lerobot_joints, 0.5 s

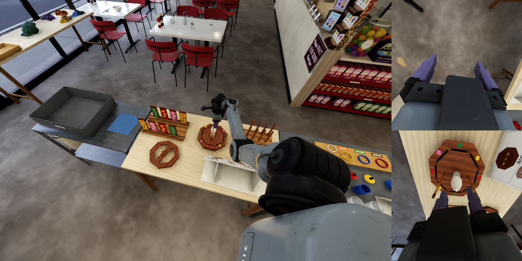R joints 14 25 62 63 -54 -92 144, 323 -685 196, 0 0 -100, -42 91 0, 48. L joints -27 16 -20 135 -4 -95 29, 276 168 260, 18 0 -98, 0 -100 0, 94. Torso joints 669. Base. Head -66 55. Camera 190 -66 992, 24 -52 -82, -91 -41 0
{"right_j1.pos": 14.1, "right_j2.pos": 24.8, "right_j3.pos": 62.3, "right_j4.pos": 62.7, "right_j5.pos": -54.4, "right_j6.pos": -91.8, "right_j7.pos": 144.2, "right_grip.pos": 51, "left_j1.pos": -26.7, "left_j2.pos": 15.7, "left_j3.pos": -20.0, "left_j4.pos": 135.1, "left_j5.pos": -4.2, "left_j6.pos": -95.2, "left_j7.pos": 29.5, "left_grip.pos": 100, "t1.pos": 668.9, "forward.pos": 0.0, "left.pos": 0.0, "turn_left.pos": 0.0, "pan.pos": -65.9, "tilt.pos": 54.9}

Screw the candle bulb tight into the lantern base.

{"right_j1.pos": 11.1, "right_j2.pos": 27.1, "right_j3.pos": 56.2, "right_j4.pos": 56.7, "right_j5.pos": -48.6, "right_j6.pos": -83.2, "right_j7.pos": 143.1, "right_grip.pos": 42, "left_j1.pos": -26.7, "left_j2.pos": 15.7, "left_j3.pos": -20.0, "left_j4.pos": 135.0, "left_j5.pos": -4.2, "left_j6.pos": -95.2, "left_j7.pos": 29.5, "left_grip.pos": 100, "t1.pos": 668.9, "forward.pos": 0.1, "left.pos": 0.0, "turn_left.pos": 0.0, "pan.pos": -65.8, "tilt.pos": 54.9}
